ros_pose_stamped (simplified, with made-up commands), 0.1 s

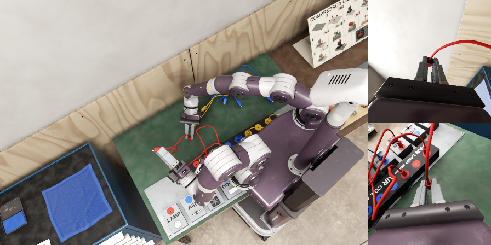R 391 219 102, -48 56 -68, 76 65 -1, 15. L 296 394 443, 94 7 32, 30 16 -94, 15. Base. Camera -119 465 1554, 37 -17 -91, -64 -76 -12
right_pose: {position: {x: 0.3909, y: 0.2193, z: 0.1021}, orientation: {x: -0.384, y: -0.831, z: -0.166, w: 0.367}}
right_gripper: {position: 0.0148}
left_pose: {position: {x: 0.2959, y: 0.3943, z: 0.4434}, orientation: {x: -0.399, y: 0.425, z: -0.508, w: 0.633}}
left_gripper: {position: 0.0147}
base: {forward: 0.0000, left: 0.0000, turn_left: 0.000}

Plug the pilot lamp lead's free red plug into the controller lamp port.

right_pose: {position: {x: 0.3838, y: 0.2229, z: 0.0992}, orientation: {x: -0.358, y: -0.846, z: -0.157, w: 0.363}}
right_gripper: {position: 0.0004}
left_pose: {position: {x: 0.2562, y: 0.4267, z: 0.4044}, orientation: {x: -0.521, y: 0.343, z: -0.511, w: 0.591}}
left_gripper: {position: 0.0000}
base: {forward: 0.0001, left: 0.0000, turn_left: 0.000}
